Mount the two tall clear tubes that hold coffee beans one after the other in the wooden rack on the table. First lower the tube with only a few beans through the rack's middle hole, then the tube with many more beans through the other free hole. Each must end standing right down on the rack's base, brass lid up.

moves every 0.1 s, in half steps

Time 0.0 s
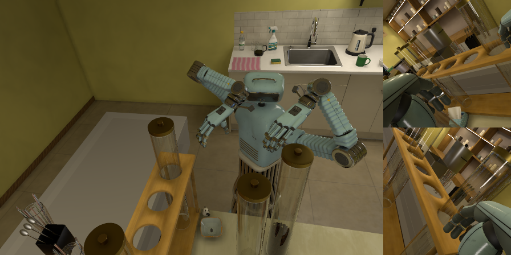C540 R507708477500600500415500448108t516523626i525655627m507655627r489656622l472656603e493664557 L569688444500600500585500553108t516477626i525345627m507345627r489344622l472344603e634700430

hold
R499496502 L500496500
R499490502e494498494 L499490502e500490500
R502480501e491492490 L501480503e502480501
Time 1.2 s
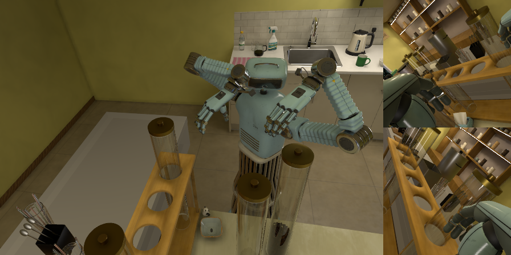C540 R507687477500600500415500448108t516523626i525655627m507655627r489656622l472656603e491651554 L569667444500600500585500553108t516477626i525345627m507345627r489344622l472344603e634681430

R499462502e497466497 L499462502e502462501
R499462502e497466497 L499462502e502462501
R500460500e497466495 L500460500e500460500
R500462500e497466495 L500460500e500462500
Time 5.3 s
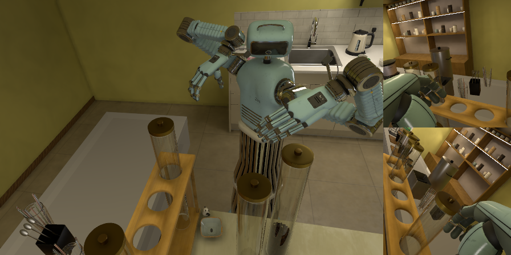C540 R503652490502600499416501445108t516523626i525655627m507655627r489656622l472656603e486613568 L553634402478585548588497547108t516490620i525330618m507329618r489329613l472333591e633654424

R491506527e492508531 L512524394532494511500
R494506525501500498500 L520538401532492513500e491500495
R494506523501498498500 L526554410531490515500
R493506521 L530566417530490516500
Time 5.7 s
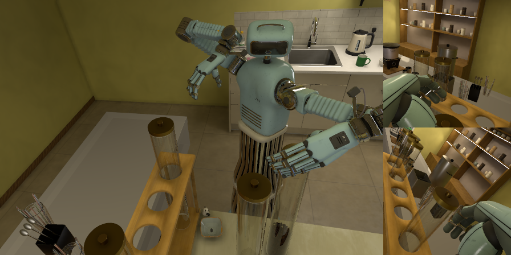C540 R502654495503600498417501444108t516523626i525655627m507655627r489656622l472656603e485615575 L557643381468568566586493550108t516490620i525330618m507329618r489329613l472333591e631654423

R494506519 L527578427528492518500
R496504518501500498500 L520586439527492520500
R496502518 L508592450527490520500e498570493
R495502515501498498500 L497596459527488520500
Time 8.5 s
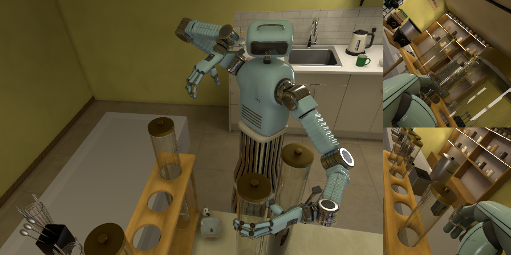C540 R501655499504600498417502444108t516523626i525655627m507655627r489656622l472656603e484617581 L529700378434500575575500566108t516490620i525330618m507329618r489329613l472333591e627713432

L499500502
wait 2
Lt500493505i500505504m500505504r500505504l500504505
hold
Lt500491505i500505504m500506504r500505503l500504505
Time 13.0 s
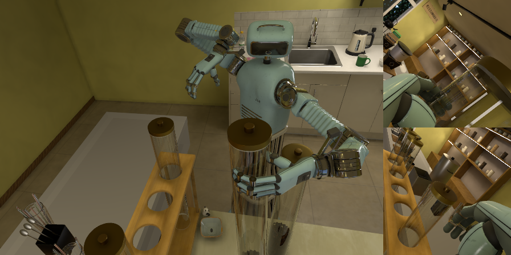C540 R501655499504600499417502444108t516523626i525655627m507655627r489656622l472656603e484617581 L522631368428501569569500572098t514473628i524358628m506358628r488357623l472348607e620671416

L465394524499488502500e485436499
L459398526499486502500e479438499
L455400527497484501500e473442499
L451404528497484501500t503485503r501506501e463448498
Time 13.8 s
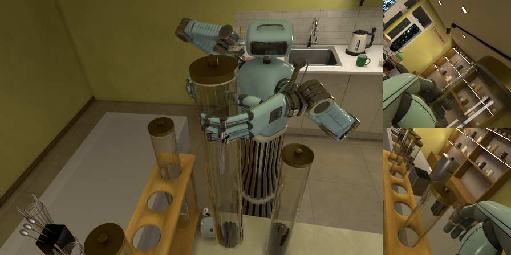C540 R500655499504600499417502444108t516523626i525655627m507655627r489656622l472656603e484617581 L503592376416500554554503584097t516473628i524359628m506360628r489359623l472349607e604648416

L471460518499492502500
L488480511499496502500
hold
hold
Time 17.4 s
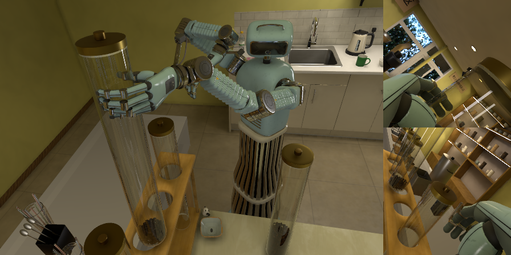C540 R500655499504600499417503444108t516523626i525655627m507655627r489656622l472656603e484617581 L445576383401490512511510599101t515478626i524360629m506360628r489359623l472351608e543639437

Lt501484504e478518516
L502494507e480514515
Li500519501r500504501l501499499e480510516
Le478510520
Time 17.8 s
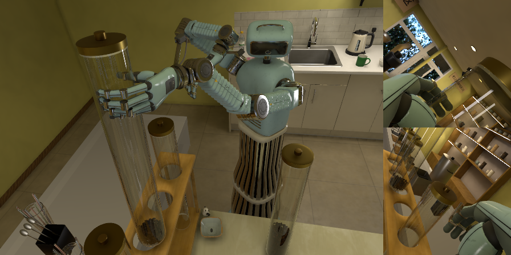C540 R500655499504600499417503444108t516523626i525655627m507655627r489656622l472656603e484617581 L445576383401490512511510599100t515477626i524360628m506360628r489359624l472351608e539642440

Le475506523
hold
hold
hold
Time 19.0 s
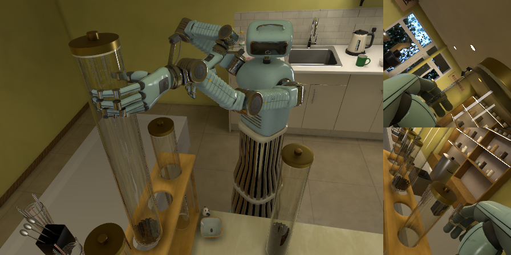C540 R500655499504600498417503444108t516523626i525655627m507655627r489656622l472656603e484617581 L441576384401490512511511599100t515477626i524360628m506360628r488359624l473350607e535639446

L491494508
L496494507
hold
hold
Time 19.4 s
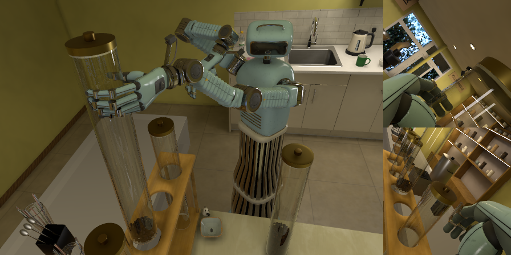C540 R500655499504600498417503444108t516523626i525655627m507655627r489656622l472656603e484617581 L438577385401490512511510599100t515477626i524360628m506360628r488359624l473350607e535637448

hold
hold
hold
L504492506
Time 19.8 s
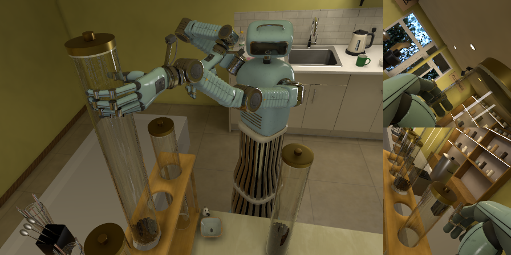C540 R500655499504600498417503444108t516523626i525655627m507655627r489656622l472656603e484617581 L439577384401490512511510599100t515477626i524360628m506360628r488359624l473350607e535637447

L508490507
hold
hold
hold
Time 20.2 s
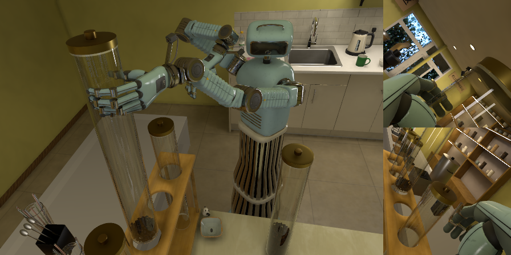C540 R500655499504600498417503444108t516523626i525655627m507655627r489656622l472656603e484617581 L439576385401490512511510599100t515477626i524360628m506360628r488359624l473350607e535637447

L505496504
L506496502
L506498500
L508498501
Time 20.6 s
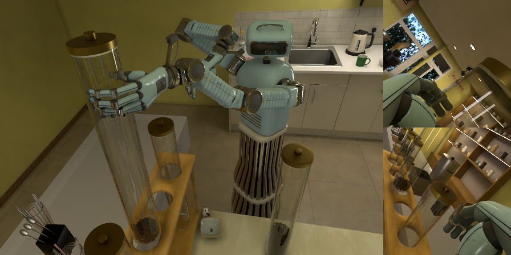C540 R500655499504600498417503444108t516523626i525655627m507655627r489656622l472656603e484617581 L440576384401490512511510599100t515477626i524360628m506360628r488359624l473350607e535638447

L508500503
L505502504
L503504503
L501510503
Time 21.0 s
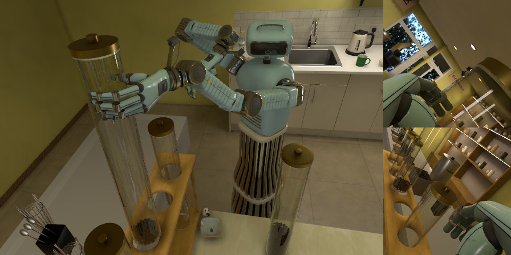C540 R500655499504600498417503444108t516523626i525655627m507655627r489656622l472656603e484617581 L440578384401490512510510599100t515477626i524360628m506360628r488359624l473350607e534641445

L501520503
L504526501
L504516501
L503502503
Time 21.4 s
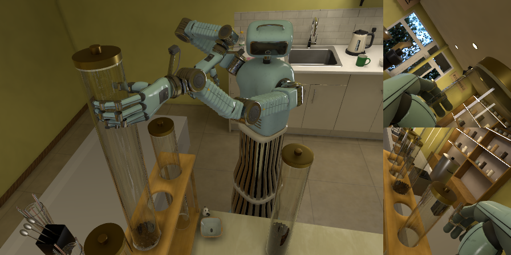C540 R500655499504600499417503444108t516523626i525655627m507655627r489656622l472656603e484617581 L440584383401490511510510599100t515477626i524360628m506360628r488359624l473350607e533648443

hold
hold
hold
L502522501
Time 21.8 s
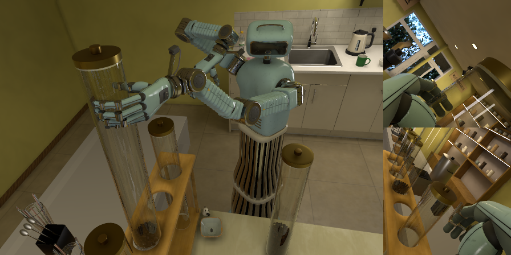C540 R500655499504600498417502444108t516523626i525655627m507655627r489656622l472656603e484617581 L440584384401490512511510599100t515477626i524360628m506360628r488359624l473350607e533648443

L499552497
L494578492
L493586489500500500500
L494596487503498499500
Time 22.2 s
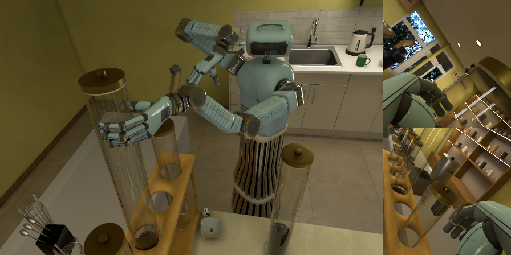C540 R500655499504600498417503444108t516523626i525655627m507655627r489656622l472656603e484617581 L439597382401490511510510599100t515477626i524360628m506360628r488359624l473350607e533664440

L494598487503496499500
L492598487503496499500
L492598485503494499500
L492600485503494497500e507558504
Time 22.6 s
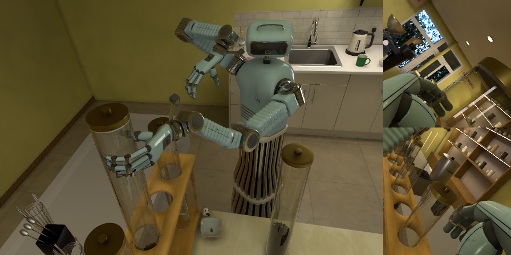C540 R500655499504600498417503444108t516523626i525655627m507655627r489656622l472656603e484617581 L436623377401491507507507600100t515477626i524360628m506360628r488359624l473350607e533680441

L492600487503494497500e508554507
L493600489503494497500e506552513
L496600492503494497500e507554517
L497602497503494497500e506552519
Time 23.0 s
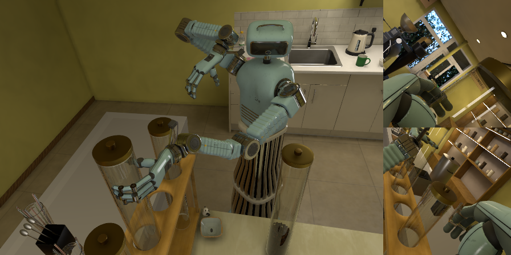C540 R500655499504600499417503444108t516523626i525655627m507655627r489656622l472656603e484618581 L434647374400493503502504600100t515477626i524360628m506360628r488359624l473350607e535693444

L499600497503494499500e508550522
L501598498503496499500e508546522
L500594500503498499500e508542522
L501584503503498499500e506534521
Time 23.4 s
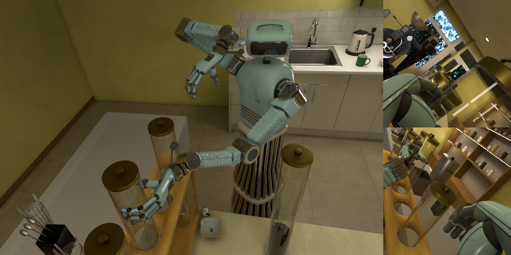C540 R500655499504600499417503444108t516523626i525655627m507655627r489656622l472656603e484618581 L433671373400494499499502600100t515476626i524360628m506360628r488359624l473350607e537704448

L503572505e504528520
L503556505500498500500e503520516
L501544504
L501530503
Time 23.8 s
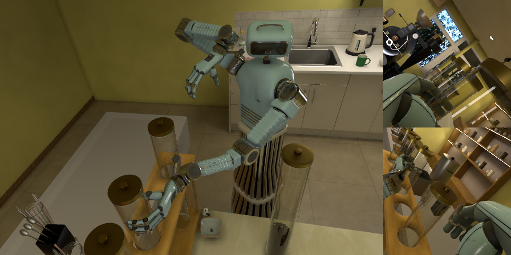C540 R500655499504600498417503444108t516523626i525655627m507655627r489656622l472656603e484617581 L433685373400494498498502600100t515476626i524360628m506360628r488359624l473350607e538709452

L501518503
L501506503
L503498503
L503498503501500498500
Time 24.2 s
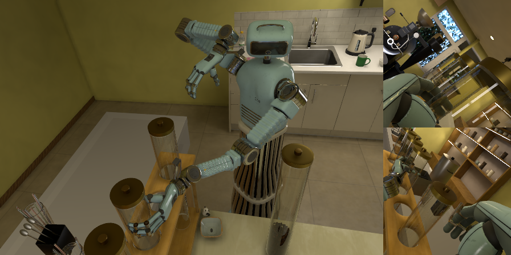C540 R500655499504600498417502444108t516523626i525655627m507655627r489656622l472656603e484617581 L433688373400494498498502600100t515476626i524360628m506360628r488359624l473350607e538710453

hold
hold
L502500501500500500500t501490503i500515501m500508500r500503501
L504500501t500496501i500505501m500503500r500501500
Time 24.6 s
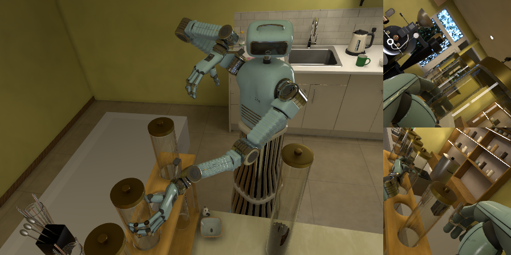C540 R500655499504600498417502444108t516523626i525655627m507655627r489656622l472656603e484617581 L434688373400494498498502600099t515476627i524360628m506360628r488359624l473350607e538710453

L504500501t500501499i500499500m500499500r500499500l500499500
L504500501t500504497i500496500m500496500r500496500l500498499
L504500501t500503498i500495500m500495500r500495500l500497498
L506500502t501508496i500476491m500474491r500474491l500489490
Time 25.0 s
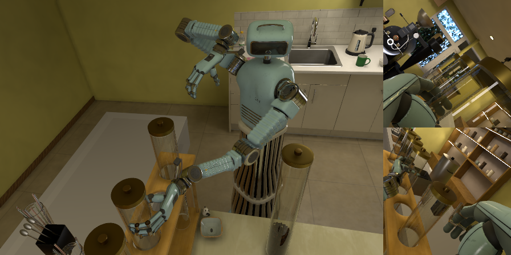C540 R500655499504600498417502444108t516523626i525655627m507655627r489656622l472656603e484617581 L434688373400494498498502600108t515481624i524356628m506357628r488356624l473348606e539711453

L511500504t502510494i501470487r500480493l499483482
L518500508t502510494i501480491m500481491r500483492l499487485
L533498513t500505497i500495497r500493495l499494493
L551496517t500502499
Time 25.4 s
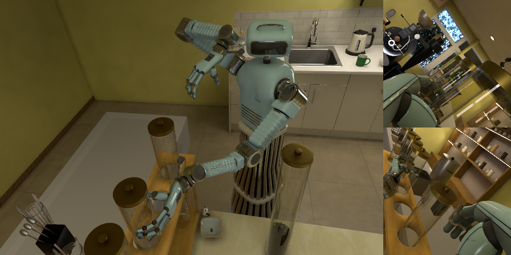C540 R500655499504600498417502444108t516523626i525655627m507655627r489656622l472656603e484617581 L439688375400495498498502600108t517490619i525329617m506330618r488331614l472332590e542716453

L568490525500498500500l500501501e560552491
L580482531500496500500e566552491
L590472534501490496500e558544498
L594464536503480492500e537532508
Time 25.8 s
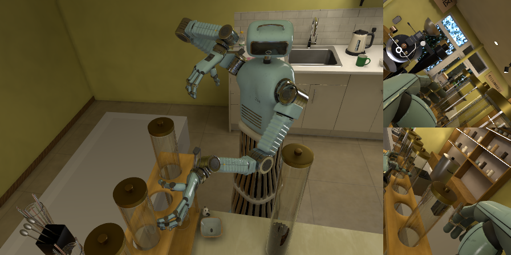C540 R501655499504600498417503444108t516523626i525655627m507655627r489656622l472656603e484618581 L456684381400496493493501600108t517491619i525330618m506329618r488329613l472333591e555726452

L594460536503472491500l500500501e518522515
L594458536504468489500e508510507
L591458537504466489500l500499500e503502499
L590458541502464488500e492498506
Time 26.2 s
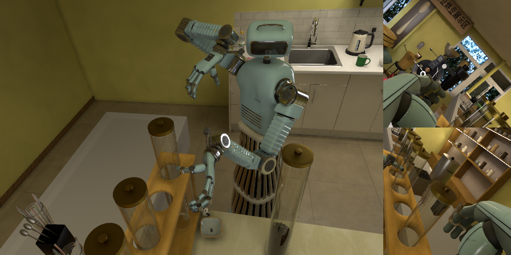C540 R500655499504600498417503444108t516523626i525655627m507655627r489656622l472656603e484618581 L477676388405505470470499595108t517491619i525330618m506329618r488329613l472333591e558729454

L585460549499464489500e489494501
L581462561497466491500e492490493
L575468572494466492500e490496505
L571476579490466492500e486502516
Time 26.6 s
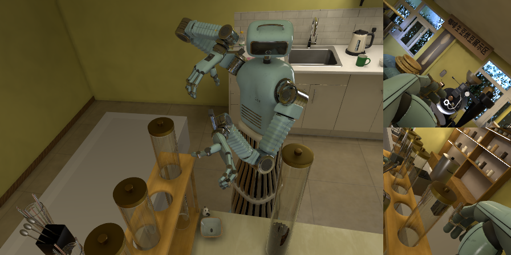C540 R501655499504600498417503444108t516523626i525655627m507655627r489656622l472656603e484617581 L496669400417511446446504584108t517491619i525330618m506329618r488329613l472333591e556728455

L570482580488468492500e491506520
L573486577488468492500e492512529
L576488574486466491500e496514530
L577492572487466489500e503514522
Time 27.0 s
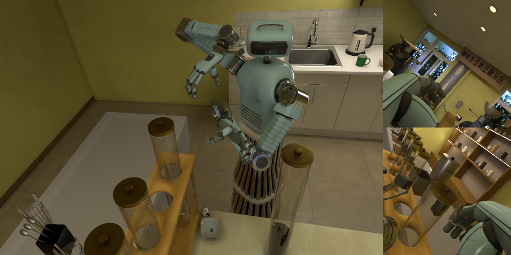C540 R500655499504600499417503444108t516523626i525655627m507655627r489656622l472656603e484618581 L513666416433510426428516567108t517491619i525330618m506329618r488329613l472333591e554731460

L577492572485468489500e508512515
L578494570485468489500e513522530
L581500565486466491500e521530543
L588504559485464495500e532530530
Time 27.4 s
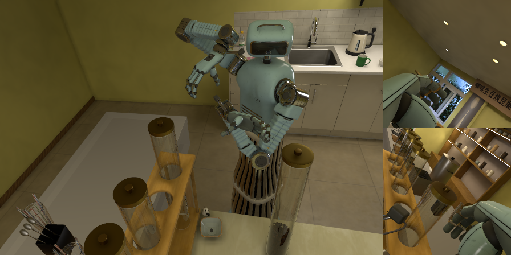C540 R500655499504600499417503444108t516523626i525655627m507655627r489656622l472656603e484617581 L532665431453506412416528546108t517491619i525330618m506329618r488329613l472333591e558735467

L593516544485466499500e546528509
L595528525488466504500e558528498
L592540501492468510500e565526496
L586550482496472518500e569528515
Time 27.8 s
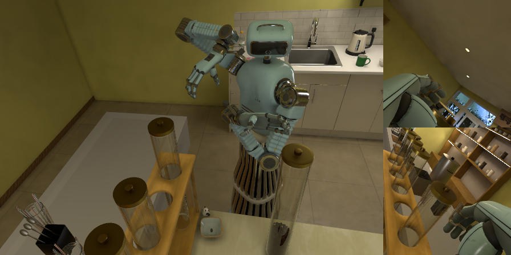C540 R501655499504600498417502444108t516523626i525655627m507655627r489656622l472656603e484618581 L553671436476498403407529523108t517491619i525330618m506329618r488329613l472333591e570742468

L578556467501478522500e567528527
L569558458502482524500e557522532
L560556455504486525500e542518531
L548552453508488522500e527512532
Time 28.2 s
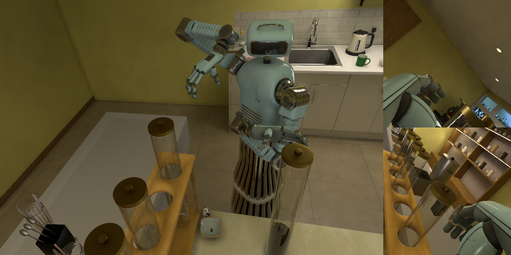C540 R501655499504600498417502444108t516523626i525655627m507655627r489656622l472656603e484618581 L569683427489497401401511511108t517491619i525330618m506329618r488329613l472333591e583747474

L538544456506492519500e515508530
L529534465506494515500e511504516
L515520480504496508500
hold
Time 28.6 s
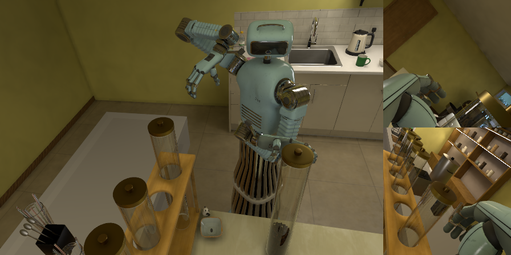C540 R501655499504600498417502444108t516523626i525655627m507655627r489656622l472656603e484617581 L575691419493500400400501507108t517491619i525330618m506329618r488329613l472333591e587748477

hold
hold
hold
hold
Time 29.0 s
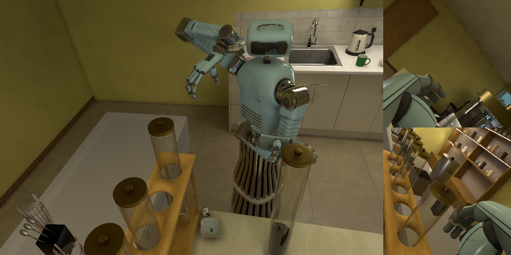C540 R501655499504600498417502444108t516523626i525655627m507655627r489656622l472656603e484617581 L575691419494500400400501506108t517491619i525330618m506329618r488329613l472333591e586748477

L499500497
L497502497
hold
hold
hold
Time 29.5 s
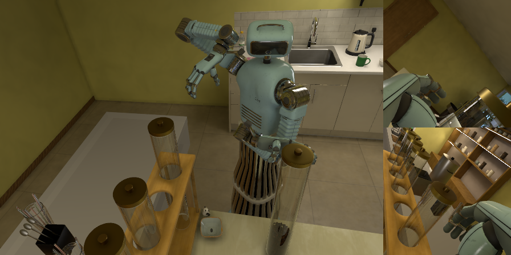C540 R500655499504600498417502444108t516523626i525655627m507655627r489656622l472656603e484617581 L575691419494500400400501506108t517491619i525330618m506329618r488329613l472333591e586748477

L501500479
L499500458
L498500451
L499500453
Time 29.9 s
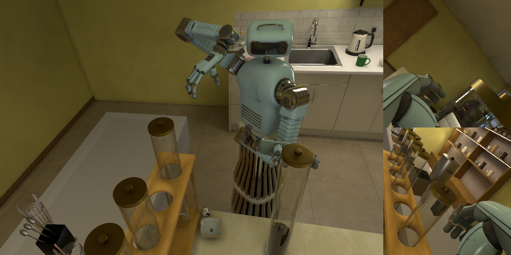C540 R501655499504600498417502444108t516523626i525655627m507655627r489656622l472656603e484617581 L574691411494500400400501506108t517491619i525330618m506329618r488329613l472333591e586747473

L498500463
L498498474
L500498487
hold
